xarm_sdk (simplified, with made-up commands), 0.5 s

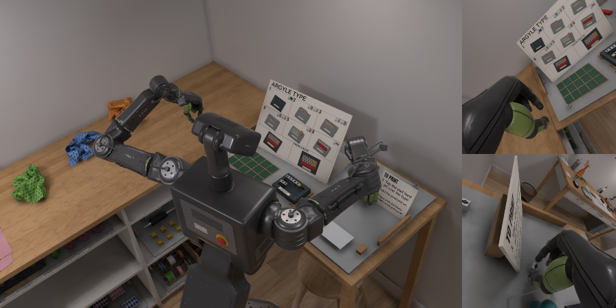R 531 -259 38, -1 0 -100, -63 -78 1, 11, tips 15 28 125, 15 65 125, 6 44 74, -10 40 66, -21 39 59. L 343 399 314, 0 -1 -100, -97 26 0, 6, tips 15 -32 124, 15 -61 125, 6 -44 74, -10 -41 66, -22 -39 60. Base. Camera -663 -673 1438, 55 50 -67, 59 -80 -11
right.set_servo_cartesian([530.7, -258.8, 37.7, 179.5, 0.6, -39.2])
right.set_gripper_position(101)
right.move_thumb(15.1, 28.1, 124.6)
right.move_index(15.4, 65.4, 125.0)
right.move_middle(6.2, 43.6, 74.1)
right.move_ring(-9.5, 40.0, 66.0)
right.move_little(-21.5, 39.2, 59.3)
left.set_servo_cartesian([342.7, 398.6, 314.4, -179.8, -0.2, -105.2])
left.set_gripper_position(52)
left.move_thumb(15.0, -31.7, 124.2)
left.move_index(15.4, -61.4, 125.3)
left.move_middle(6.4, -43.8, 74.4)
left.move_ring(-10.2, -40.6, 65.5)
left.move_little(-21.7, -39.1, 59.9)
base.move(0.0, 0.0, 0.0)

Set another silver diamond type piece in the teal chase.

right.set_servo_cartesian([530.9, -258.6, 36.1, 179.5, 0.5, -39.2])
right.set_gripper_position(32)
right.move_thumb(15.1, 34.1, 124.6)
right.move_index(15.4, 62.4, 126.0)
right.move_middle(6.1, 43.7, 73.6)
right.move_ring(-9.5, 39.9, 66.0)
right.move_little(-21.3, 39.3, 59.3)
left.set_servo_cartesian([342.7, 398.3, 314.5, -179.8, -0.2, -105.2])
left.set_gripper_position(48)
left.move_thumb(14.8, -31.8, 124.2)
left.move_index(15.3, -61.3, 125.8)
left.move_middle(6.4, -43.4, 74.1)
left.move_ring(-10.2, -40.5, 65.4)
left.move_little(-21.2, -39.3, 59.3)
base.move(-0.1, 0.2, 0.0)
